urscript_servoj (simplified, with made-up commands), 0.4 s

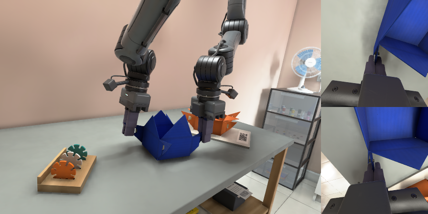R joints -8 13 -77 86 9 -76 22, 55 11 53, -7 -8 -99, 73 -68 0, 5. L joints 10 20 -62 82 -32 -67 -40, 277 79 54, 8 8 -99, -73 68 -1, 5. Torso joints 661. Base. Camera 69 624 270, 21 -95 -23, -97 -24 11
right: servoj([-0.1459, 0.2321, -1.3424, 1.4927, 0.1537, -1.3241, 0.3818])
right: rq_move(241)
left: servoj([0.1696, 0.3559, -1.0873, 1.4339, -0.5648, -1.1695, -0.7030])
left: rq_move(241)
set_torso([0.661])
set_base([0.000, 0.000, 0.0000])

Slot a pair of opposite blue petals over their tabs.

right: servoj([-0.1934, 0.1707, -1.3467, 1.4439, 0.3807, -1.3028, 0.6042])
right: rq_move(255)
left: servoj([0.2879, 0.3217, -1.1946, 1.3621, -0.7127, -1.1054, -0.9263])
left: rq_move(255)
set_base([0.000, 0.000, -0.0003])
